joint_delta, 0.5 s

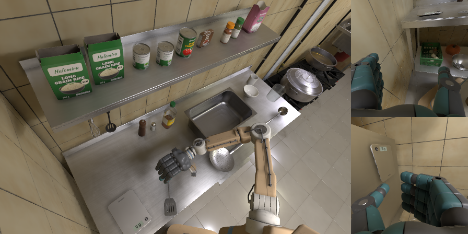R joints -29 91 116 5 24 68, 453 -354 1105, 68 66 -31, 26 17 95, 35, tips 0 -71 181, 43 -11 166, 14 -11 166, -14 -11 166, -43 -11 166. L joints -53 11 116 95 -36 -15, 228 223 828, 79 -43 -43, -52 -84 -12, 156, tips 0 97 180, 43 -93 183, 14 -93 183, -14 -93 183, -43 -93 183. Torso joints 592. Camera 515 -16 2130, -7 -58 -81, -97 -15 18

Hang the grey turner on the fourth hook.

R506513466398560478501t500500500i500500499m500500499r500500499l500500499
